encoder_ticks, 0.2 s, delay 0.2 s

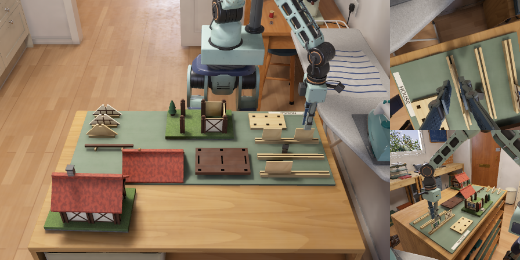R joints -17 39 21 94 -17 49 -46, 484 286 108, 1 1 -100, 100 1 1, 20. Torso joints 436. Base. Camera 1638 -92 1069, -75 -2 -66, -2 100 0
1852,2494,2283,3119,1854,2602,1526,20,436,0,0,2048

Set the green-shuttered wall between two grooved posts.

1851,2499,2281,3121,1852,2597,1527,20,436,0,0,2048
